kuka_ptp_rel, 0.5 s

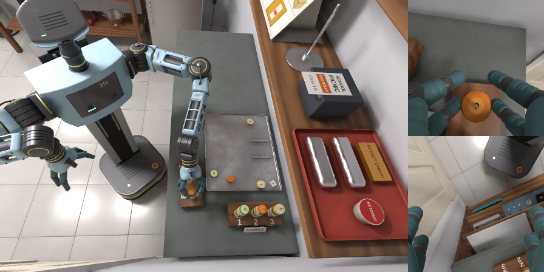R joints 143 70 -116 139 -61 94 133, 303 -220 273, 0 0 -100, -39 92 0, 112, tips 19 -66 131, 19 66 131, -19 66 131, -19 -66 131. L joints 99 33 -112 92 -108 38 -51, 623 62 146, 55 -34 -76, -53 -85 0, 23, tips 19 20 130, 19 -19 130, -19 -24 131, -19 25 131. Torso joints 736. Base. Camera 765 -105 1027, -31 38 -87, 68 73 8

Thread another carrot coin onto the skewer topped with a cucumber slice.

R: PTP_REL {A1 -0.04, A2 -0.05, A3 -0.03, A4 -0.07, A5 -0.03, A6 -0.02, A7 -0.04}
L: PTP_REL {A1 0.02, A2 -0.08, A3 -0.21, A4 -0.14, A5 0.07, A6 -0.20, A7 -0.01}
L: GRIP(29.1)
L: SET_thumb({thumb_x 0.0, thumb_y 4.4, thumb_z 0.9})
L: SET_index({index_x 0.0, index_y -5.3, index_z 1.1})
L: SET_middle({middle_x 0.0, middle_y -5.3, middle_z 0.1})
L: SET_ring({ring_x 0.0, ring_y 5.1, ring_z -0.1})
